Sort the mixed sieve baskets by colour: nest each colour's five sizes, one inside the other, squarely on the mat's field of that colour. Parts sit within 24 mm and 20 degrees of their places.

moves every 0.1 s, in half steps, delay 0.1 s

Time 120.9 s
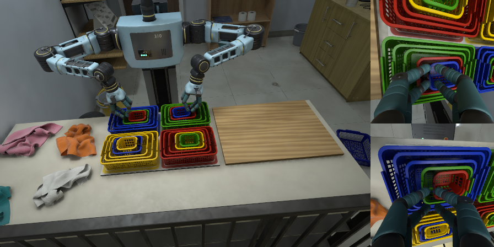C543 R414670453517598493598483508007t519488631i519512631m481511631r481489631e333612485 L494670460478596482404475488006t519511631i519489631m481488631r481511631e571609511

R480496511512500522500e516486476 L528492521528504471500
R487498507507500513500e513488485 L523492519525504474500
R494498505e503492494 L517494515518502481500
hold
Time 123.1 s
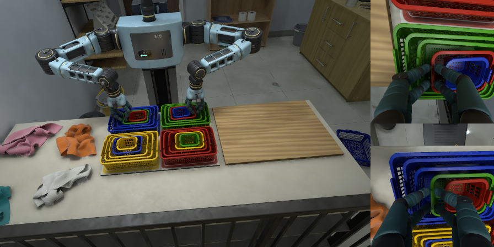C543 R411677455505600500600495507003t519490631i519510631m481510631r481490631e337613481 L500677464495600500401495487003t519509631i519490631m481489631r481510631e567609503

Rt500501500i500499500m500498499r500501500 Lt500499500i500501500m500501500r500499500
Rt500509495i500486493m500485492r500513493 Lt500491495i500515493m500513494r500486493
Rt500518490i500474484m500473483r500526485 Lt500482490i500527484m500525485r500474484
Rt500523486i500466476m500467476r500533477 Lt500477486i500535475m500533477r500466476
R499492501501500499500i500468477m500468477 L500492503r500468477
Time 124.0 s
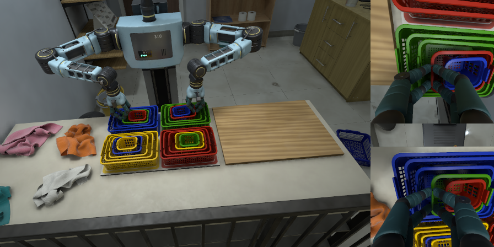C543 R411674454506600501600494507000t519494630i519507630m481507630r481493630e336613481 L500674464494600499401494487000t519506630i519493631m481492630r481506630e567608504

R499426501500500494500 L501426501
R499410501 L500410503
R503404503 L506402503
R524416505 L525416504
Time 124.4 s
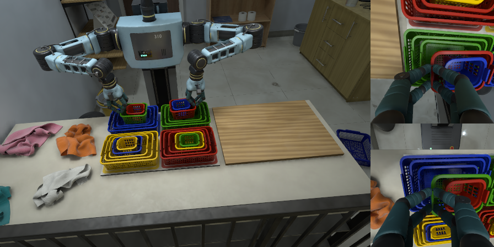C543 R411663454509600501599491507000t519494630i519507630m481507630r481493630e335610483 L500663464493600499401493487000t519506630i519493631m481492630r481506630e568605505

R552438506e540468457 L551438504500502500500
R585462508 L586462504
R610478509 L612480505500504500500
R627490513 L630490507500504500500
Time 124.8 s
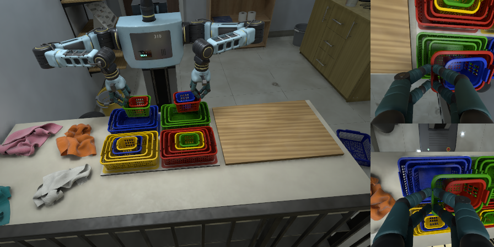C543 R418653455509600501599491507000t519494630i519507630m481507630r481493630e339605478 L508653464493600499401493488000t519506630i519493631m481492630r481506630e570603511

R632494516 L637496509500506500500
R634498514 L637498509
R634498514 L634500509501504499500
R634500514e629490450 L614500508501504499500
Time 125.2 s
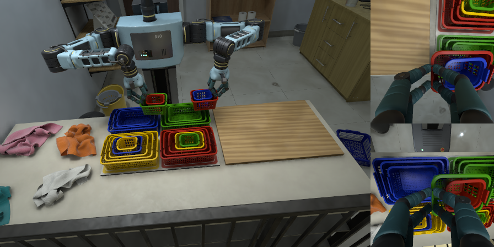C543 R439652456508600501599492507000t519494630i519507630m481507630r481493630e356603465 L529652464492600499401492491000t519506630i519493631m481492630r481506630e575607527

R635500516e631486462 L590500506
R634504514499498499500 L556500505
R628508514
R610512512t500520489i500468477
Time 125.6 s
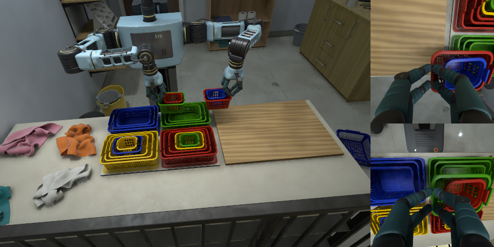C543 R460653458508600502599492507000t519494630i519507630m481507630r481493630e376601458 L543653465492600500401492492000t519506630i519493631m481492630r481506630e575609535

R585514511 L501498501499500499500
R552510506
R525506504
hold
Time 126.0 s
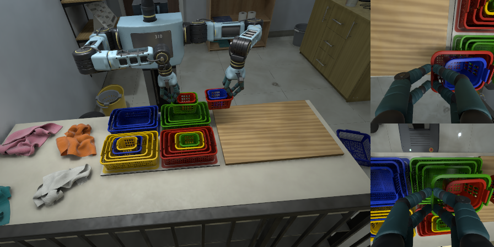C543 R473655460508600501599492508000t519494630i519507630m481507630r481493630e391602457 L544653465493600500401493492000t519506630i519493631m481492630r481506630e575609536

hold
R499500501500500497500
hold
hold
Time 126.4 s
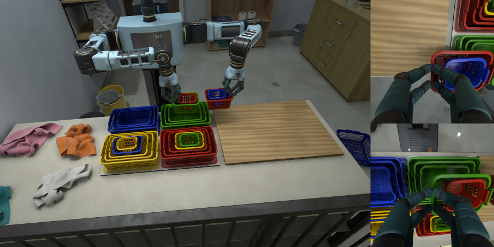C543 R474655460509600501599491508000t519494630i519507630m481507630r481493630e392602457 L544653465493600500401493492000t519506630i519493631m481492630r481506630e575609536

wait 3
R496498501 L496496501
hold
Lt500480488
hold
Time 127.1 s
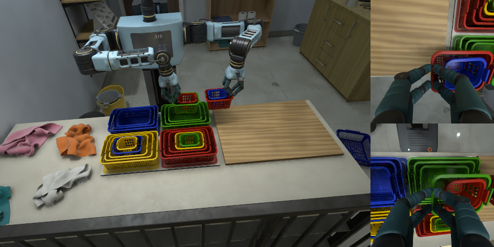C543 R473655459509600501599491508000t519494630i519507630m481507630r481493630e392602457 L543653465493600500401493492000t519506630i519493631m481492630r481506630e575609536

L497498503
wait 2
R496524504497498497500
R494550503495496494500
R493578504
R496588504497496497500
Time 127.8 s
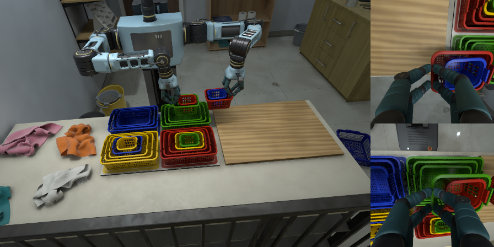C543 R473659460510599500599490509000t519494630i519507630m481507630r481493630e391604457 L543653465493600500401493492000t519506630i519493631m481492630r481506630e575609536

R497586503499498501500t500519489i500467476e510534499
R500574503498498504500
R500558503498500507500
R500542503498500510500t500515492i500474483m500475484r500524485
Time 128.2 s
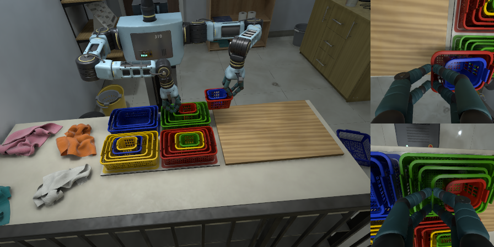C543 R473672460509600499599491510000t519494630i519507630m481507630r481493630e391609457 L543653465493600500401493492000t519506630i519493631m481492630r481506630e575609536

R497526503t500505498i500490496m500491496r500509496
Rt500499500i500501500m500501500r500499500
Rt500497500i500503500m500503500r500497500
Rt500496500i500505500m500504500r500496500
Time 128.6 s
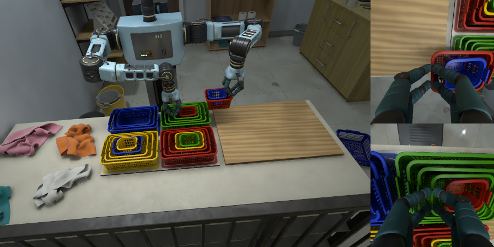C543 R473677460505600499599495510001t519492631i519509631m481508631r481491630e394611457 L543653465493600500401493492000t519506630i519493631m481492630r481506630e575609536

R499500501
Rm500504500
Rt500498500i500502500r500498500
Rt500498500i500502500m500503500
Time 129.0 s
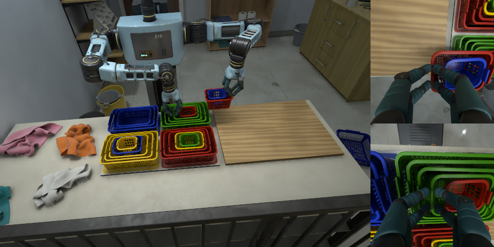C543 R473677460505600499599495510008t519488630i519513631m481512631r481488630e394611457 L543653465493600500401493492000t519506630i519493631m481492630r481506630e575609536

hold
hold
R496492501498500507500
R493486501498500516500
R487482501498500527500t500499501
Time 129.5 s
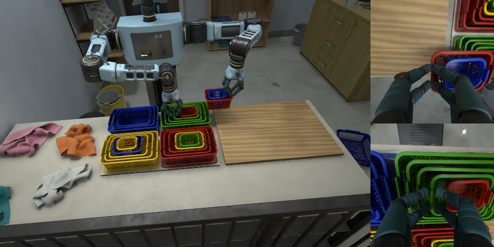C543 R473677460505600499599495510011t519487630i519514631m481514631r481487630e395611457 L543653465493600500401493492000t519506630i519493631m481492630r481506630e575609536

R484484501498500530500
R482488501499500525500r500499500
R480490499500500514500r500499501
R482474501500500500500
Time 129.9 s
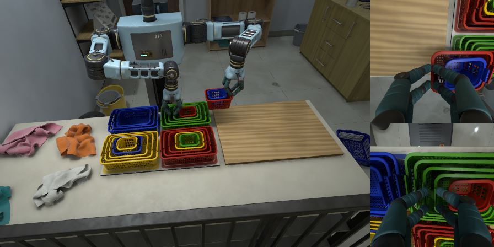C543 R471674459491600498599509510012t519486631i519514631m481514631r481487630e400608457 L543653465493600500401493492000t519506630i519493631m481492630r481506630e575609536

R486456497500500489500t500502500i500497500m500497500r500502501
R495454474500500486500t500504498i500495498m500495498r500505498
R505466444500502486500t500502500i500497500m500498500r500503500e482490498
R512482407502502490500t500505498i500494498m500494498r500507497e503496500 Lt500480489i500534475
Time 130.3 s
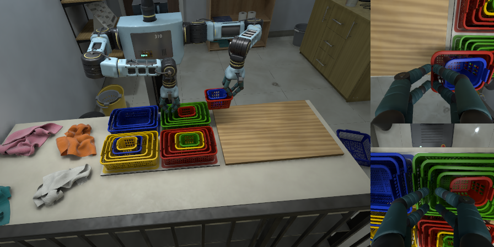C543 R469669458493600498599507510009t519488631i519513631m481512631r481487631e397607457 L543653465493600500401493492000t519506630i519493631m481492630r481506630e575609536

R517492380502502490500t500499501i500502501m500502501r500499501
R520496363502504490500t500503499i500496499m500495499r500505499
R520498358500504489500t500498501i500502501m500502501r500497501
R520500355499504490500r500498501
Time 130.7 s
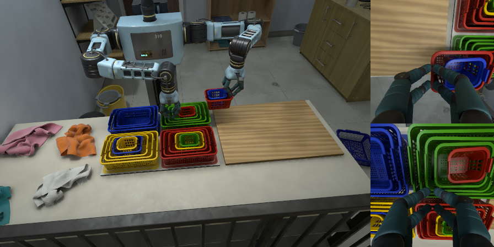C543 R472667442498600500600502509004t519490630i519510630m481510630r481491630e398607457 L543653465493600500401493492000t519506630i519493631m481492630r481506630e575609536

R520504358499504490500
R515510379
R512512407499502493500
R505510444
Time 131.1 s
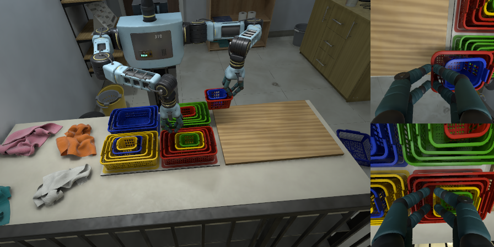C543 R476668420503600501600497507006t519489631i519511631m481511631r481489631e408610459 L543653465493600500401493492000t519506630i519493631m481492630r481506630e575609536

R501506472
R499502490
hold
hold
